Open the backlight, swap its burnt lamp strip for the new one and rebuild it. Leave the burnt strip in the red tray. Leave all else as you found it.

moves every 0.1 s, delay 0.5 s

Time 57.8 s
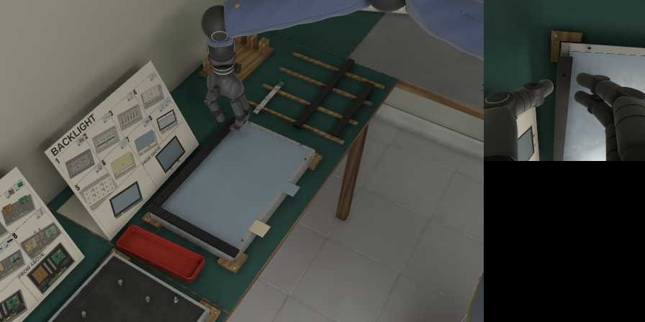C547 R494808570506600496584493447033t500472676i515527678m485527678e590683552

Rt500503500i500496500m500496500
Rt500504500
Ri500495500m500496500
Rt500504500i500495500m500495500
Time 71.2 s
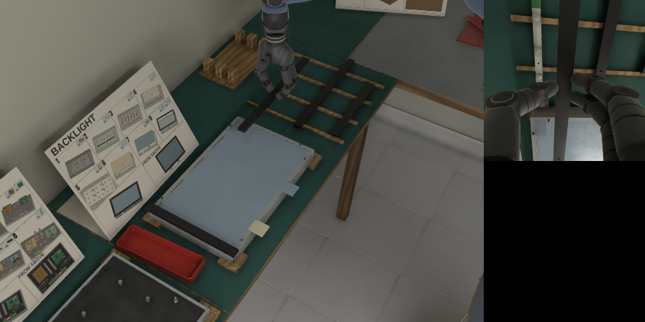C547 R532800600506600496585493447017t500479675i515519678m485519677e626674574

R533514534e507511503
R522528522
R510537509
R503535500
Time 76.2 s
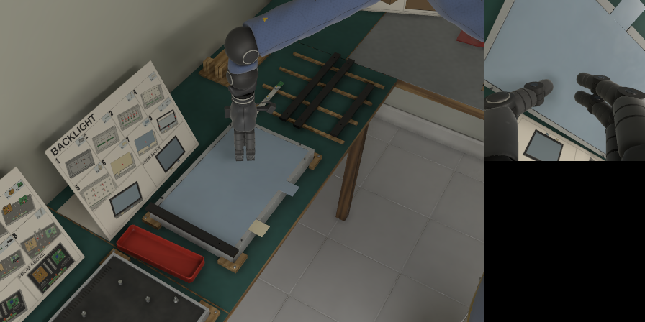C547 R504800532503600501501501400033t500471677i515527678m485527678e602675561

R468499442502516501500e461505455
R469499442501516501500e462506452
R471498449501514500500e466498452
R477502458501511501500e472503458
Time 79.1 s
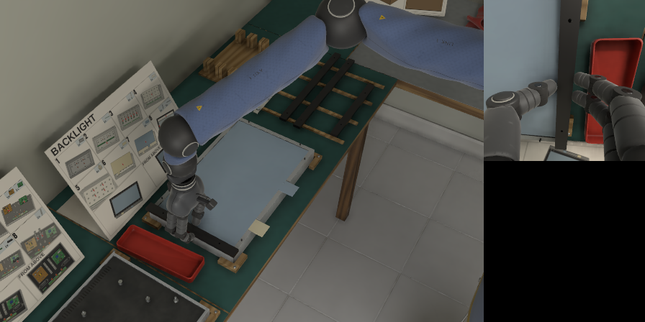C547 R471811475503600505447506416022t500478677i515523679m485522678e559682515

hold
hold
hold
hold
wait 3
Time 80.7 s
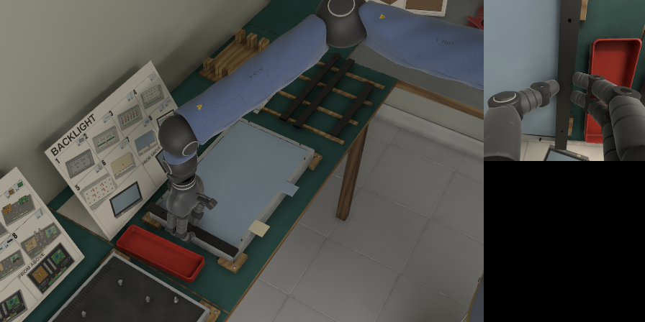C547 R472811475503600504447505416017t500481676i515520678m485520678e559681515

R500493499
R501487499
R502479501500499500500e502486503
R506475505500497500500
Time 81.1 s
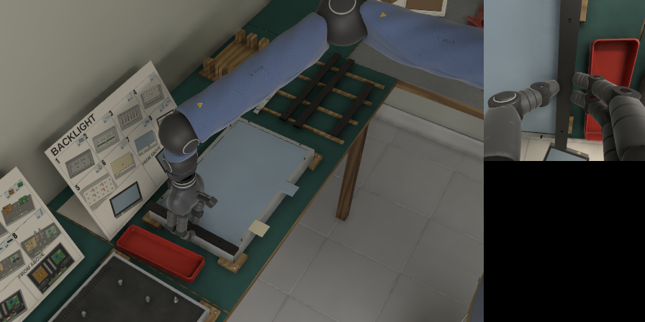C547 R472809475503600505447506416017t500481676i515520678m485520678e559680516

R516480518500493500500
R527490532500489500500
R535497542500487499500
R536498542500486499500e529490537
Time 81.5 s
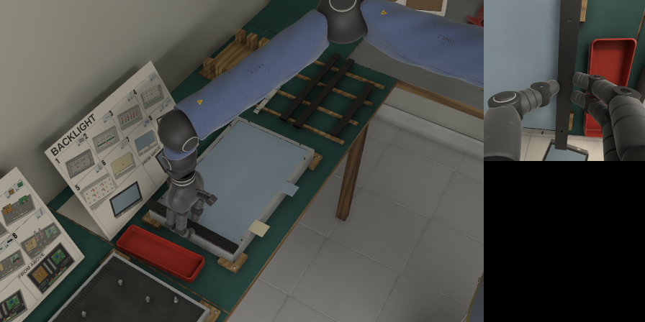C547 R472806475503600505447506416017t500481676i515520678m485520678e559679516

R536498542500486499500e530487535
R535498541499486499500e531489534
R534498540500486499500e532493533
R535499542500486500500e534491532
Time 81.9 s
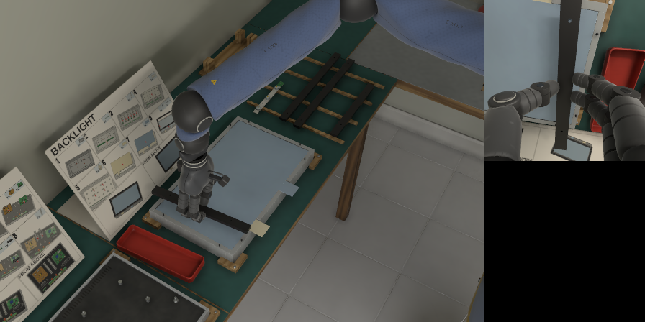C547 R479800485502600506457506410017t500481676i515520678m485520678e566672525

R536500542500486500500
R535498542500486499500
R535498542500486499500
R535498542500485499500e537493526
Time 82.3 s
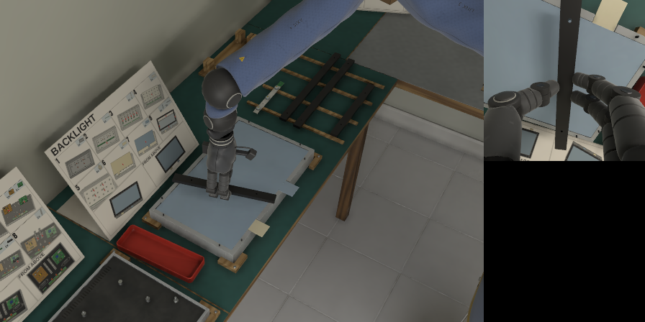C547 R494800503501600505476505403017t500481676i515520678m485520678e579666540

R535498542500486500500e537492524
R535498541500486500500e539495524
R535498541500486500500e543510527
R535498542500486499500e545511526
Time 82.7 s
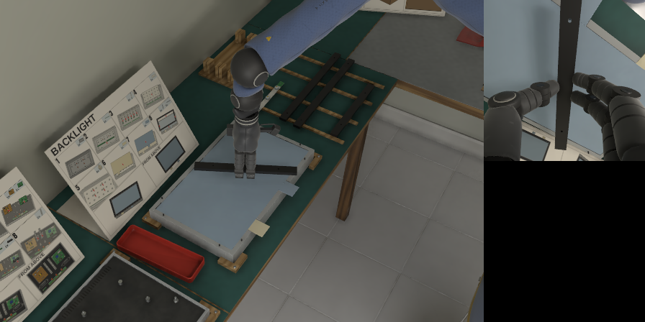C547 R509800521500600506497506400017t500481676i515520678m485520678e594662553

R536499543500486499500e545507523
R534498541501486500500e544512521
R534498541501486500500e546512520
R536499542500486499500e543506516
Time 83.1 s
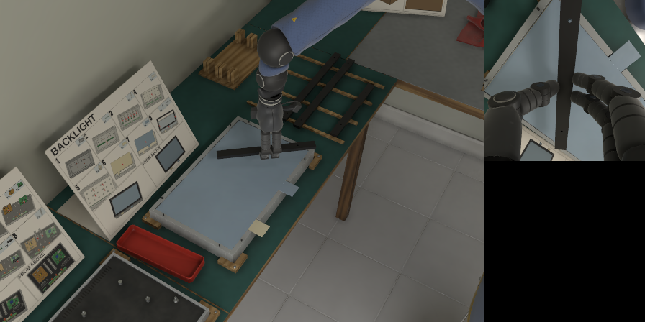C547 R523800539499600505518505402017t500481676i515520678m485520678e611658564

R535499542500486500500e542508514
R535498542501486500500e545514514
R536498542501486500500
R535498542501486500500
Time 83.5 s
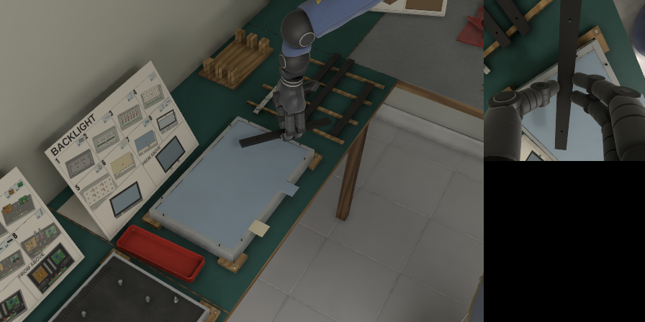C547 R538800557498600505538505408017t500481676i515520678m485520678e631662574

R535498542500485500500e538508507
R535498542500485499500e540514507
R534498541501486500500e537512505
R534500541501486500500e532506503
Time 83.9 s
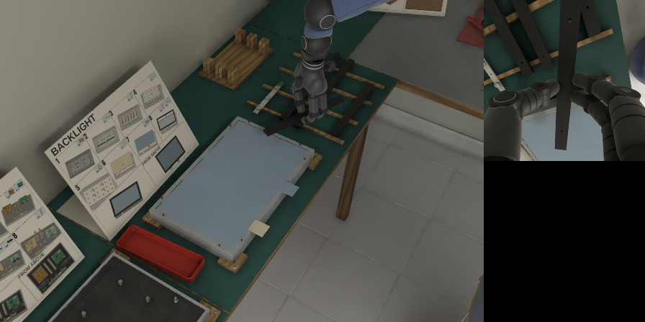C547 R552800575497600504556505417017t500481676i515520678m485520678e650665580

R533506540501487500500
R529515535501488500500e521518502
R520529522501492499500e509525502
R511538510e498524502
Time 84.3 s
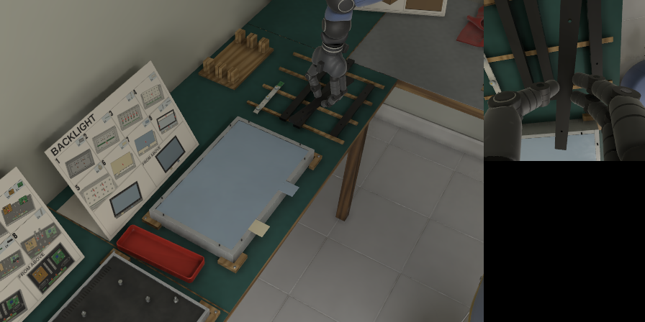C547 R567800593497600503572505431017t500481676i515520678m485520678e668668583

R502534501e491518501
R500524499e493512501
R500517498e495511501
R501510499e496507501
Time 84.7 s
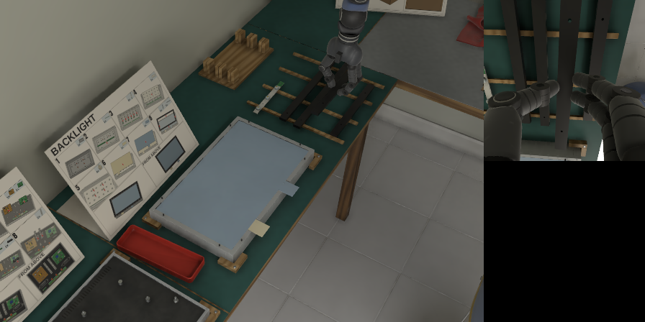C547 R580804608496600503584505445017t500481676i515520678m485520678e680672584

R501505498e497506501
Re498502500
hold
hold
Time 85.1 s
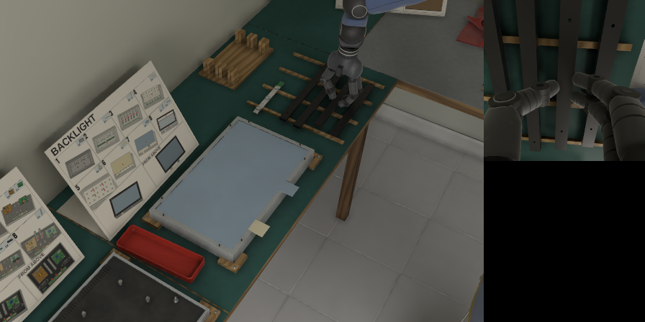C547 R581818610497600503584504447017t500481676i515520678m485520678e678680585

hold
Rm500475489
R499499499
hold
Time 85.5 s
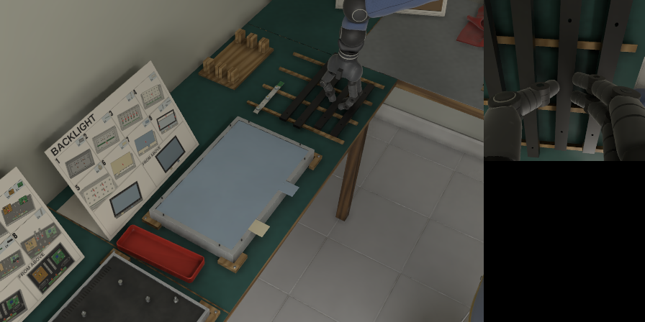C547 R581820610496600503584505446017t500481676i515520678m485520678e678681585

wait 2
R500498498500499501500t500515494i500487496m500487496
Rt500499500i500499500m500499500
R501498499500500500500t500499500i500501500m500501500
Rt500498500i500503500m500503500
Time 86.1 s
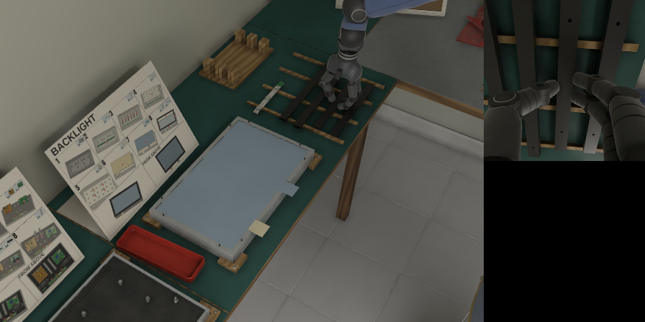C547 R581820610497600503584505446017t500481676i515520678m485520677e677681585

Rt500498500i500504500m500504500
Rt500495500i500505500m500505500
Rt500494500i500503500m500503500
Ri500502500m500502500
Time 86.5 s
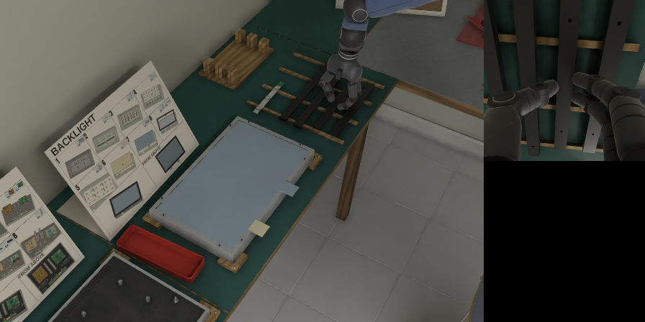C547 R581820610496600503585505447020t500479676i515521678m485521678e678681585

hold
hold
hold
hold
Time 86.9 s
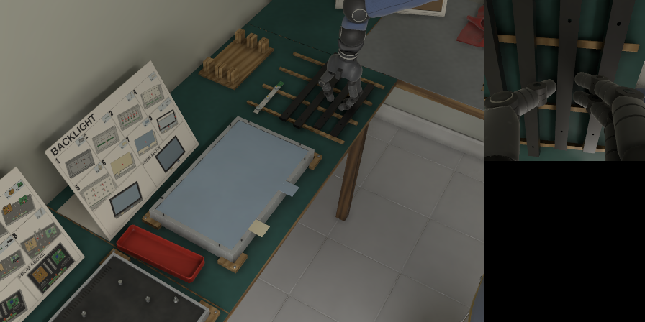C547 R581820610496600503585505447028t500475676i515526678m485526678e678681585

R500496499
R500493498
R500486498
R500479499
R500471499
R500463498e504485499
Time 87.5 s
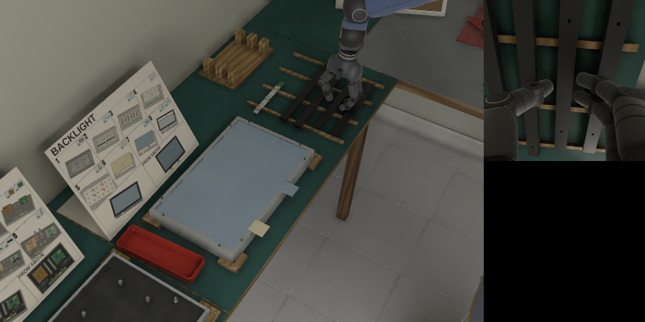C547 R581820610496600503585505447033t500472676i515527678m485527678e678681585

R500463498
R500468499
R500477499
hold
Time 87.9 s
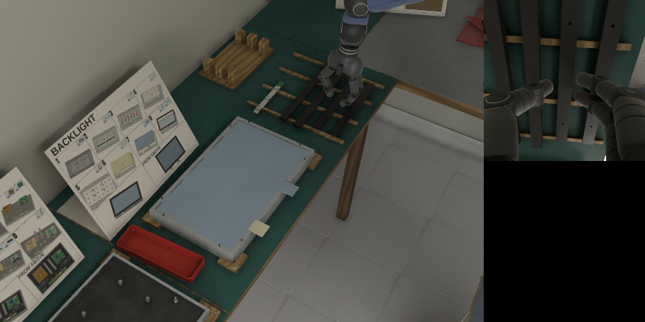C547 R581814610496600503585505447033t500471676i515527678m485527678e679679585

hold
hold
hold
B499501500
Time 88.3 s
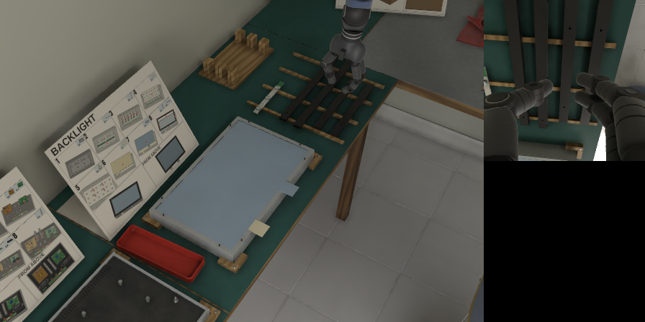C547 R581801610496600504585506447033t500471676i515527678m485527678e683673584

B493503500
R500497498 B481507500
B467511500
B455515500
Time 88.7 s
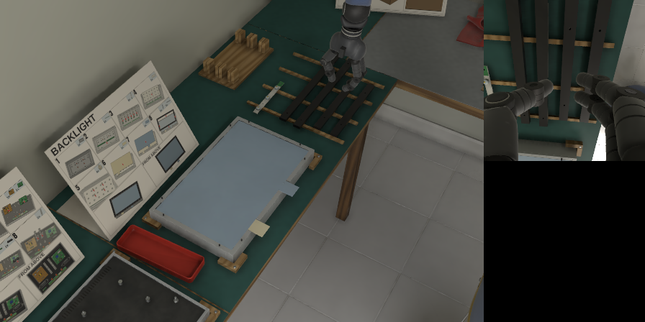C547 R581800610496600503585505447033t500471676i515527678m485527678e683672584

B446517501
B442519500
B442519500
B446518499
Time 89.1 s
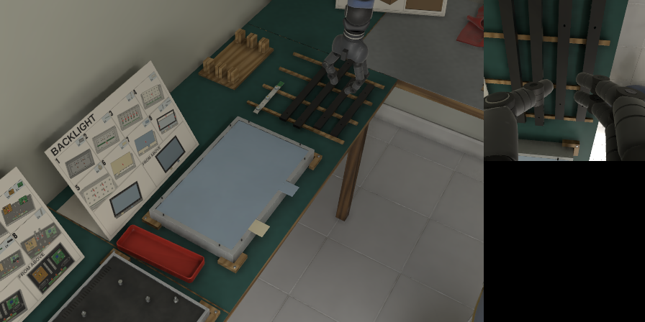C547 R584801606497600503585505447033t500471676i515527678m485527678e686672581

B454516499
B465512499
B478508500
hold
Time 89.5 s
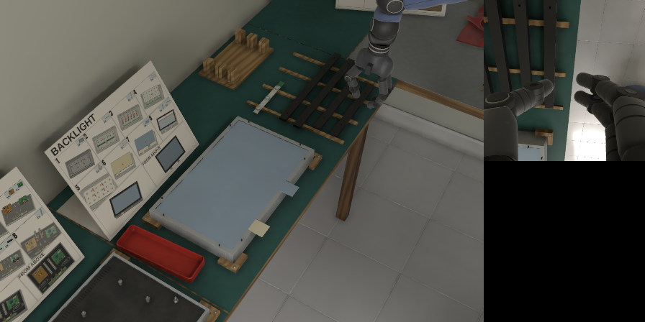C547 R600799587496600504585505447033t500471676i515527678m485527678e700672564

hold
hold
hold
hold
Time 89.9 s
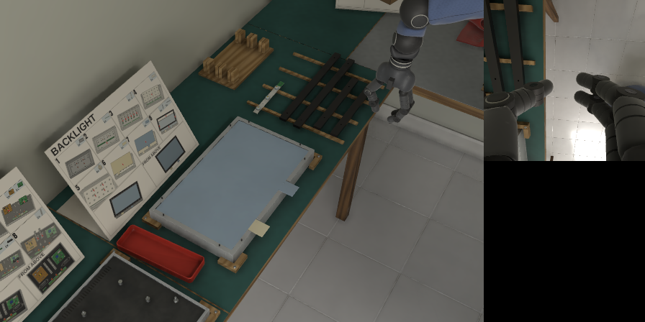C547 R611799573496600504584505447033t500471676i515527678m485527678e711673548

hold
hold
hold
R496492494501500502500t500502500i500497500m500498500
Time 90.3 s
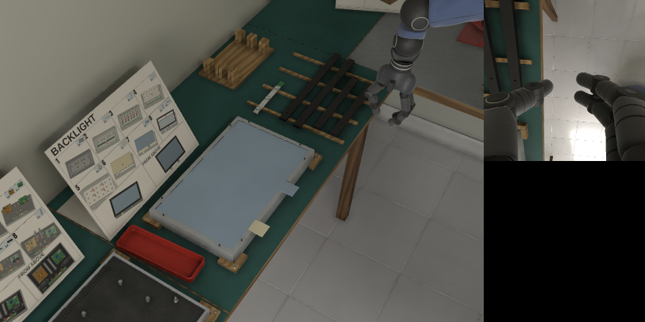C547 R611801573496600503585505447033t500471676i515527678m485527678e713673546

R491485486503500504500
R481487471505500508500t500509497i500492498m500492498
R472495459507500511500t500501500i500499500m500499500
R465501450509500514500t500509498i500493498m500493498e505507500
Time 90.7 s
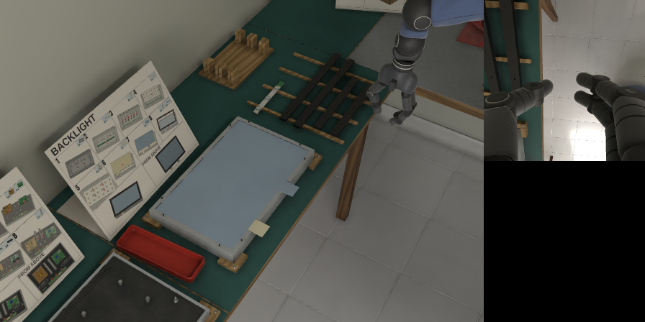C547 R611800572496600503585505447033t500471676i515527678m485527678e714672546

R461502446510500516500t500499502i500501501m500501501e500508501
R459502444510500517500t500504499i500496499m500496499e496511501
R459500444509500518500t500496501i500503501m500502501e490511501
R460504443510499518500t500497501e483517501
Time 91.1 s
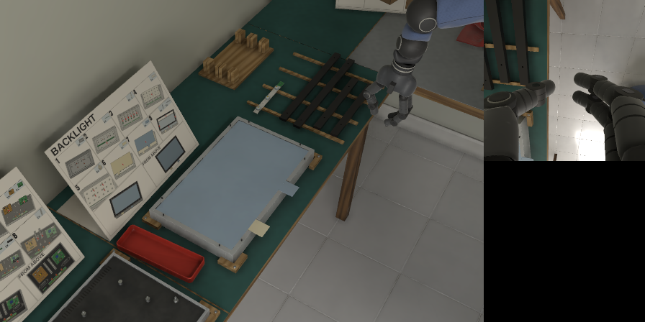C547 R605796565488599509584514447023t500477675i515522677m485522677e716672546

R461502445510499517500e476518501
R460502444510500517500e468521500
R460503445510500518500e464523499
R459506445510499518500e460527496
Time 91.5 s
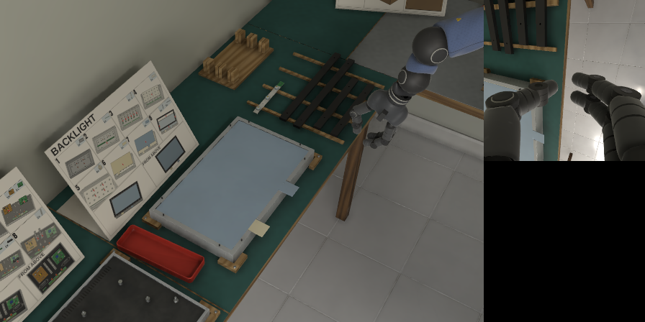C547 R588797544468592523578539451018t500479675i515520677m485520677e715674547

R460511449510499517500e457532493
R463521463508500514500
R469533477506500510500
R478534491e477529493
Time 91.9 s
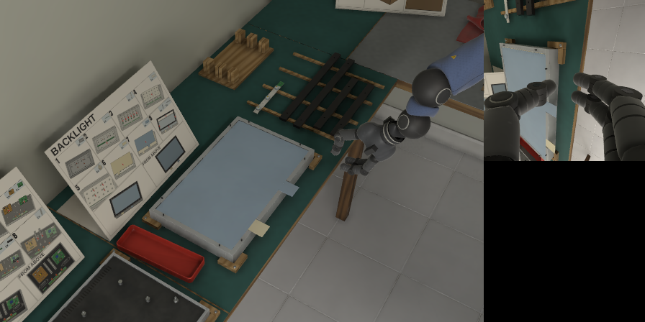C547 R571798522448578535566563459024t500476677i515522678m485522678e704680547

R487527499502499503500e493526496
R495515502e500516498
R499505500e502506500
hold
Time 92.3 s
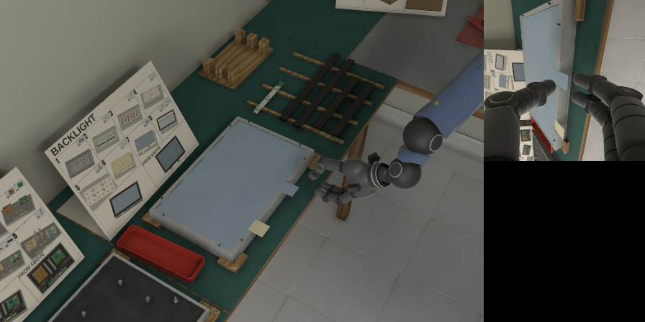C547 R554804505434561543552579468024t500476677i515523678m485522678e684692544

hold
hold
hold
R501499500
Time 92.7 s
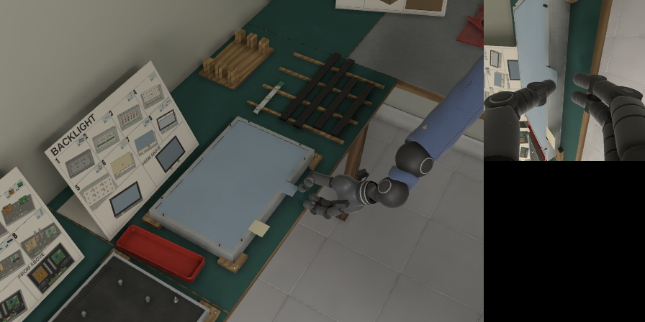C547 R549814504431558544549582470024t500476677i515523678m485522678e678702542

hold
hold
R501499499
hold
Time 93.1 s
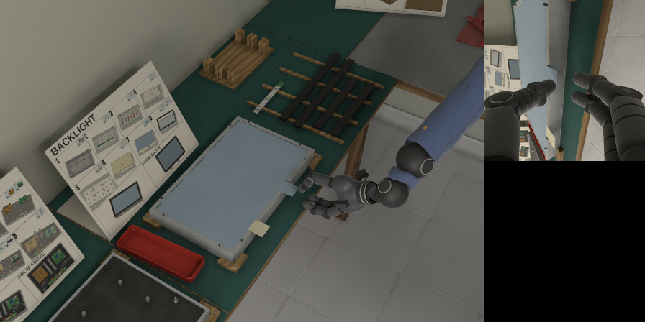C547 R549814504431558544549582470024t500476677i515523678m485522678e678702542

hold
R494499501
R487500503499500500500
R481501505
R479501506
R482500508
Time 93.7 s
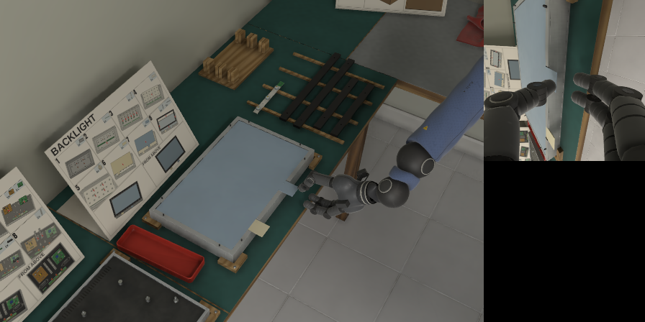C547 R549814504431557544549582470024t500476677i515523678m485522678e679702542

R486499507
R493498504
hold
hold
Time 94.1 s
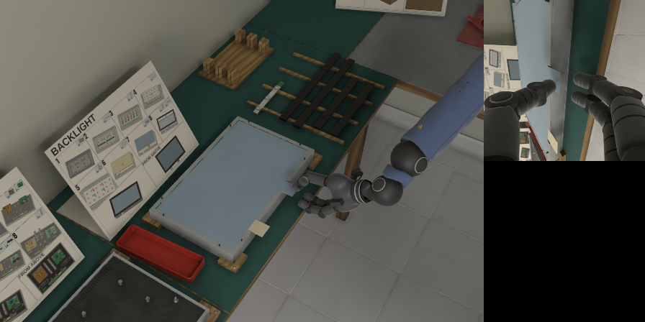C547 R545815506431558543549582469024t500476677i515523678m485522678e676703541

hold
hold
hold
Rt500505500i500495500m500496500
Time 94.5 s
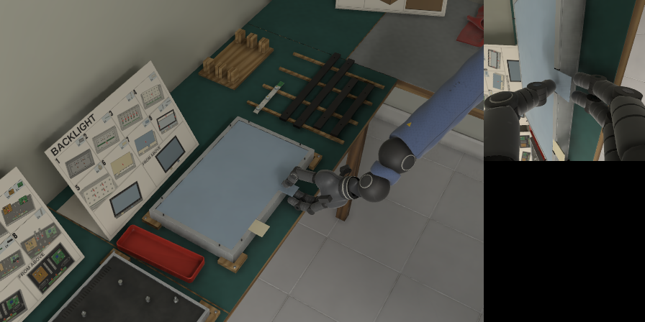C547 R539816509431558543549581469024t500476677i515523678m485522678e674704541

hold
Rt500505500m500496500
Rt500505500i500495500m500496500
Rt500505500i500495500m500496500
Rt500505500i500495500m500496500
Rt500505500i500495500m500496500
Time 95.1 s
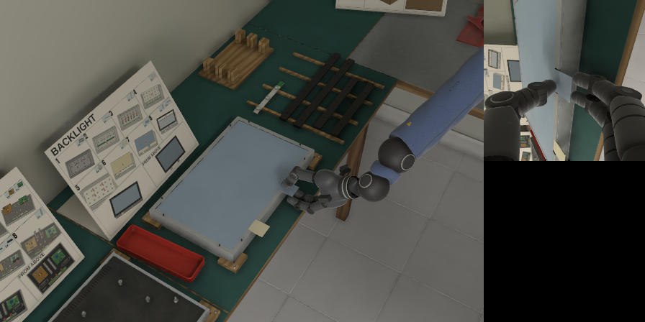C547 R539815509431558543549581469020t500478677i515521678m485521678e674704541

Rt500505500i500495500m500496500
Rt500500499i500495500m500496500
Rt500499499i500500499m500495500
Rt500503499i500498499m500499500
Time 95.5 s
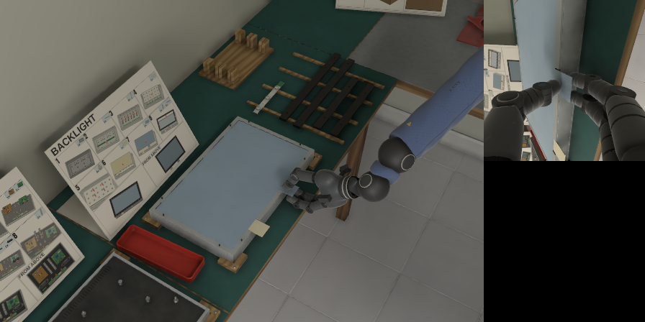C547 R539815509431558543549582469008t500484677i515515678m485516678e674704541

Rt500515494i500491496m500493496
Rt500526488i500482492m500485492
Rt500532482i500475488m500477488
Rt500530483
R502499498500500500500
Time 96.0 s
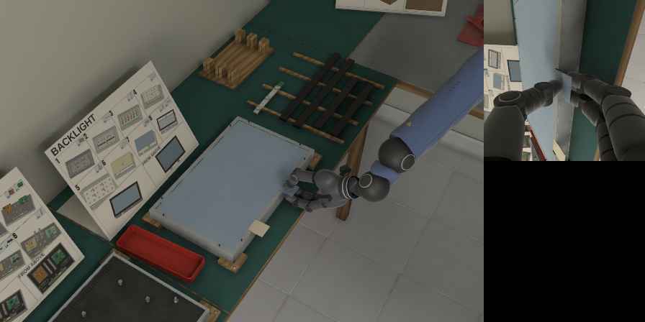C547 R539815509431558543549582469003t500485677i515511678m485511678e674704541

Rt500528483
hold
R501494498
R501485497e503493502
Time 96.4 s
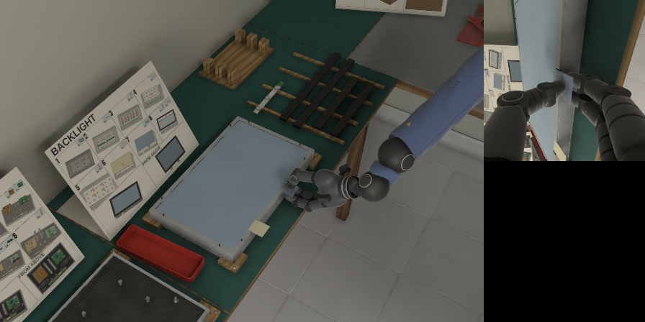C547 R538815509431558544549582469000t500490676i515510678m485510677e673704541

R500472498e506488503
R497458501e510485504
R492450503e509483504
R488446506e506480504
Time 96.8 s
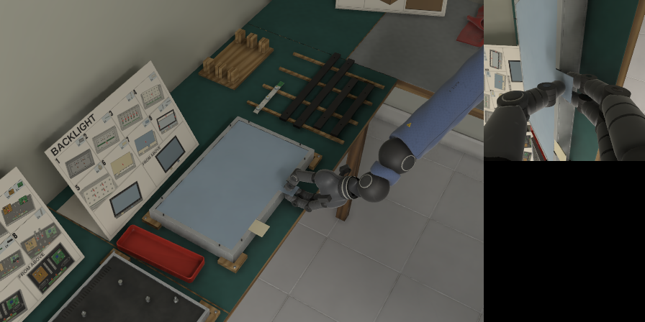C547 R538815509431557544548582469000t500490675i515510678m485510677e673704541

R484446508e501478503
R481449510e497480500
R481457510e494481500
R484464508500500499500
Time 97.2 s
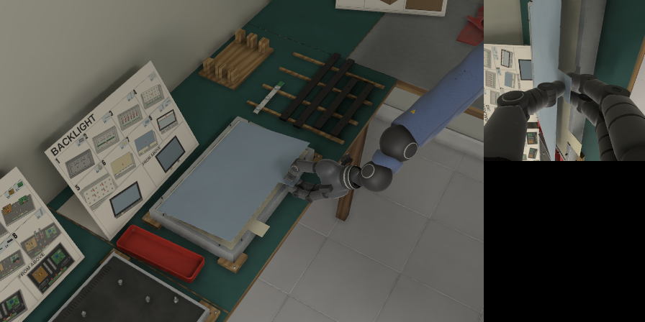C547 R538803510430557544548582470000t500491675i515509677m485509677e676700542

R489472505
R496479501
R503482503
R510480510
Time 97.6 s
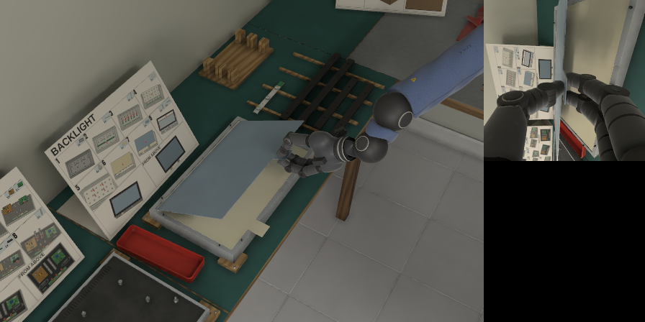C547 R531782514430557543548582469000t500491675i515508677m485508676e677691543

R519483520
R530491531e548496510
R536497539500499501500e556499509
R537498541
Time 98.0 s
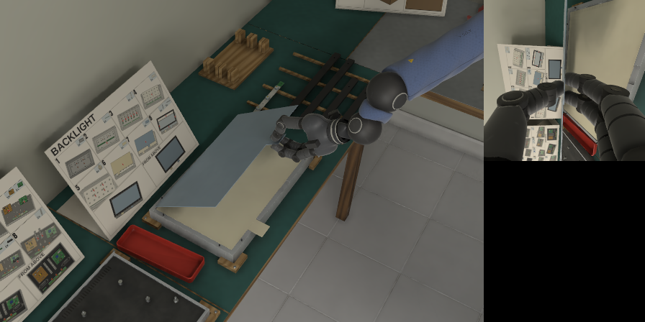C547 R528772516431558543549581469000t500491675i515507677m485508676e675685543

R537500540
R535495540
R537498540e554502501
R537498541e552501499
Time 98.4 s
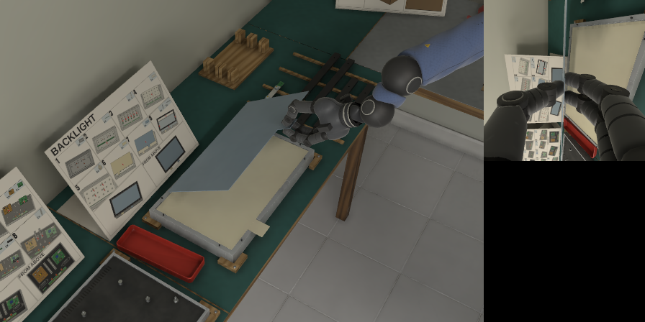C547 R537767526431558543549581469000t500491675i515507677m485508676e687683545

R536498540
R537499541
R537499541
R537498540
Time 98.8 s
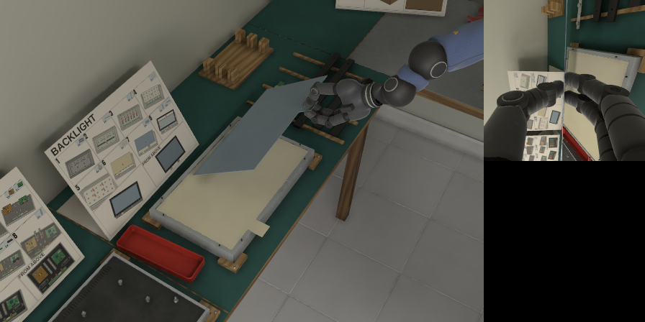C547 R552767544431558543549582470000t500490675i515507677m485508676e710683547

R536498540e539501492
R537497541e538500491
R536497540e535502491
R537498540e533503490
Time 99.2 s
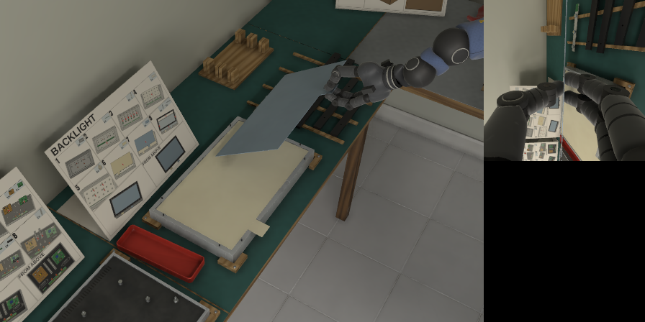C547 R568767561431558543549581470000t500490675i515507677m485508676e731684545

R536498540
R537497541
R537498541
R537498540
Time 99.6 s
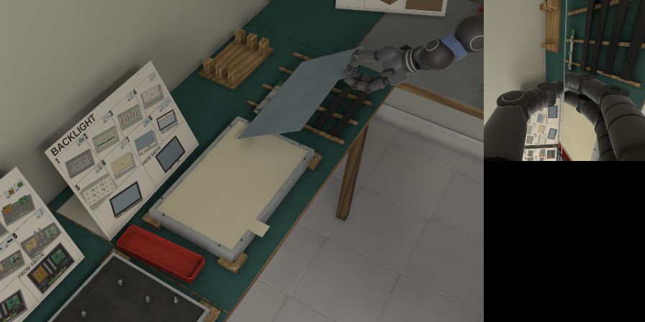C547 R583767579431558543549581470000t500490675i515507677m485508676e748685542

R535499538
R533501535
R526506527501501500500
R516513517
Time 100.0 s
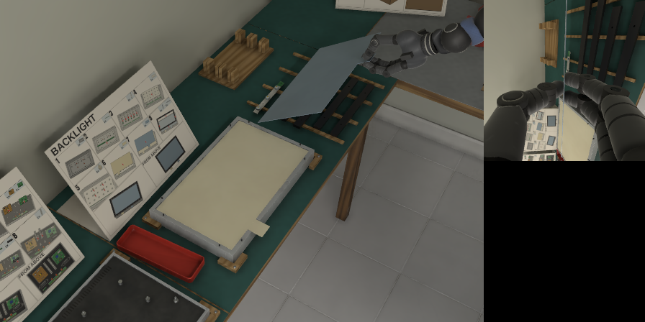C547 R598767596430558542549581469000t500490675i515507677m485508676e761686537

R506513505
R501506500
hold
hold
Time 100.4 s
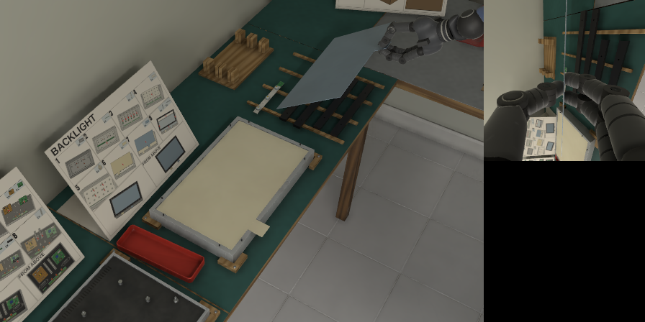C547 R612768612430558542549581469000t500490675i515507677m485508676e770687534

hold
hold
hold
hold
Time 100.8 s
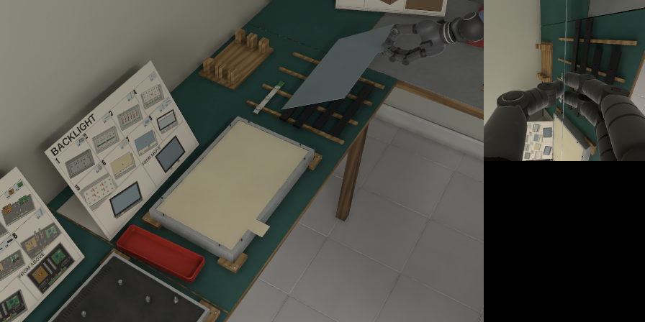C547 R615772615431558543549582470000t500490675i515507677m485508676e770687534

R500497498
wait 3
R500504499498501500500
R500511500495502499500
R500514500
